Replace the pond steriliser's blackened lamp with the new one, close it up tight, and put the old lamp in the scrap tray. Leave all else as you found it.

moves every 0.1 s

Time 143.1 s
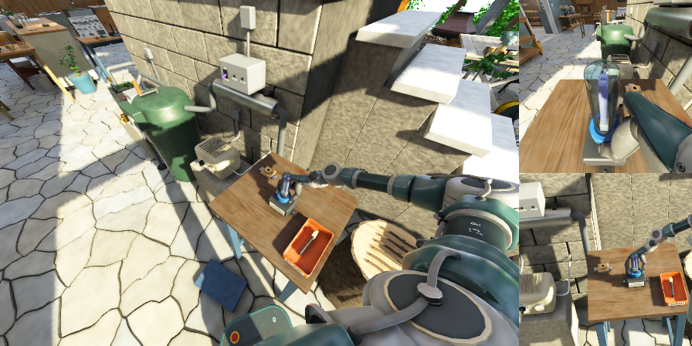C549 R528655355452582468446501584051t503514623i528578626m509582627r490543556l478541551e608576294

Rt499499499i499501499m499502499
Rt499500499i500501499m500503499
Rt501496500i500503500m500505500r500500501l500500501
Rt506492501i498508500m499508499r500499502
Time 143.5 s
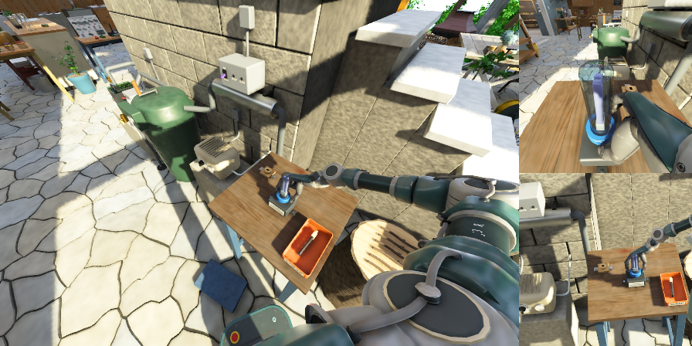C549 R529655355450582470448499585057t503511622i527581626m509586627r490543557l478542552e609576292

Rt509489502i497512500m498511499r500498506l501498505
Rt508488501i497512499m498512499r500499504l500499504
Rt506493501i498507500m499506500l500499502
Rm499500500r500500502l500500502
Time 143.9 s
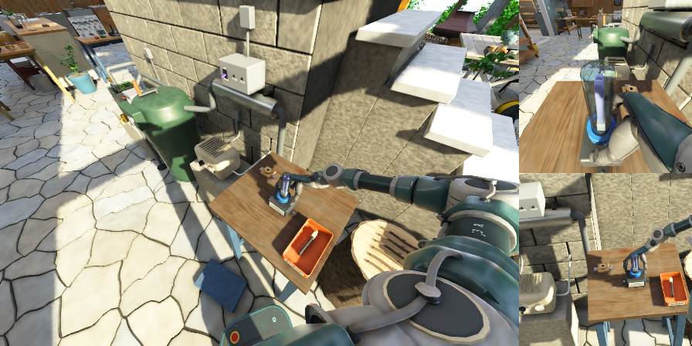C549 R528655355450582471448499585082t513499624i524594625m507598626r490541561l478540556e609575292

Rt502500500m500497499
R503498501r500500502
R507496504m500499500r500500502l500500502
R514493508
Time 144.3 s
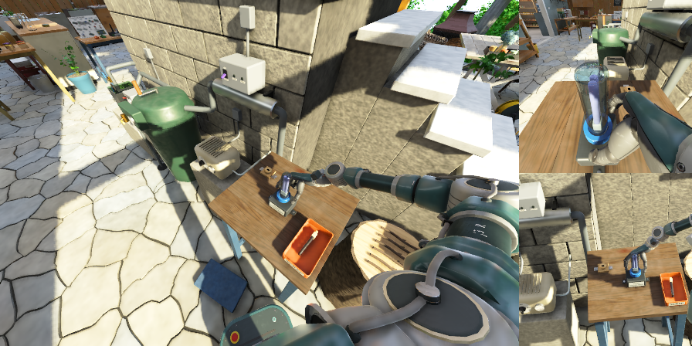C549 R531654357450582471448499585081t514499624i524595626m506595625r490541564l478540558e609575292

R520491510r500500502
R525488509r500499502l501499501
R527486505500501499500
R529481499500502499500
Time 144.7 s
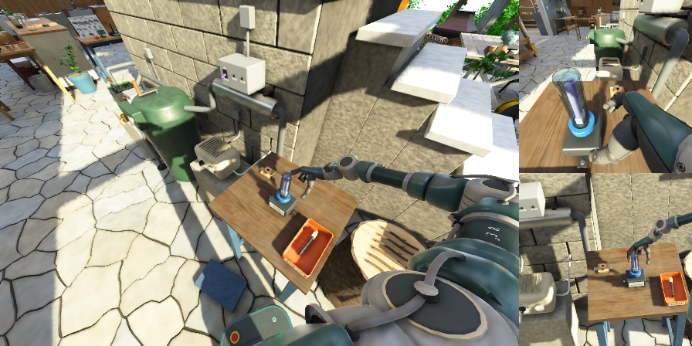C549 R542649360451582471449500586081t514499624i524595626m506595625r490540566l479539560e611573289

R532478493500503500500
R535476490500503500500
R536476490500503500500
R529480492500502500500
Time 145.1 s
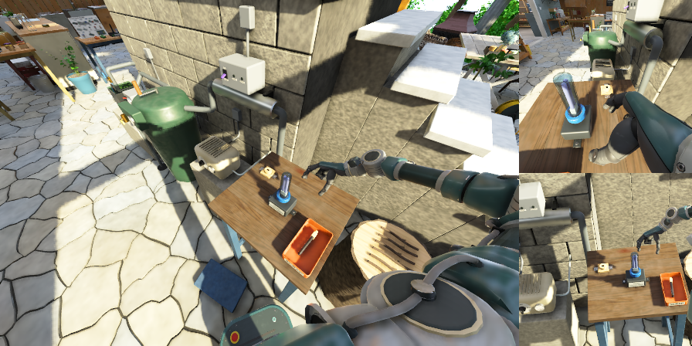C549 R558639357449582474453499588081t514499624i524595626m506595625r490540566l479539560e617564281

R520486493500502500500
R510492496
hold
hold
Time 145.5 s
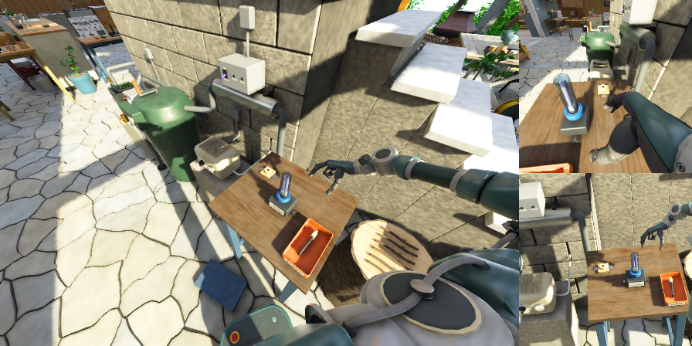C549 R562636356449582474454499589081t514499624i524595626m506595625r490540566l479539560e619560277

hold
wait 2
R498499498
hold
R499500498
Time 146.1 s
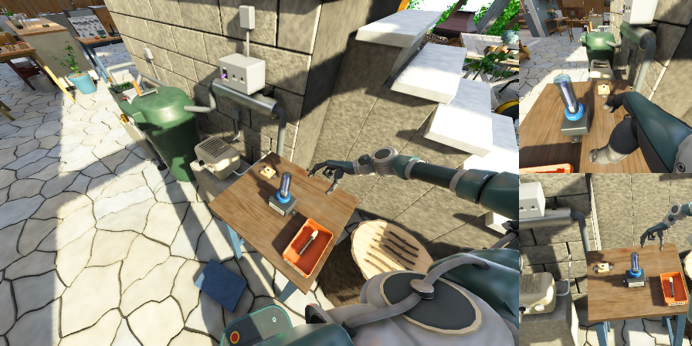C549 R561636356449582474454500589081t514499624i524595626m506595625r490540566l479539560e619560277

R499500498
hold
hold
hold
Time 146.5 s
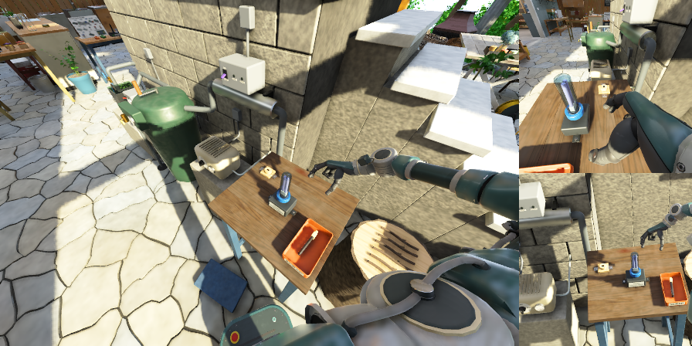C549 R561636356449582474454500589081t514499624i524595626m506595625r490540566l479539560e619560277

hold
hold
hold
hold
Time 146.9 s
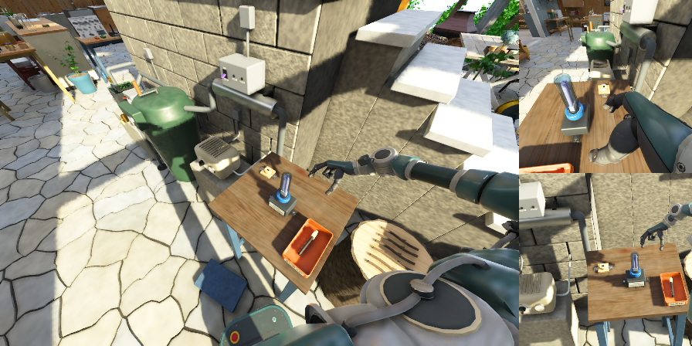C549 R561636356449582474454500589081t514499624i524595626m506595625r490540566l479539560e619560277

done
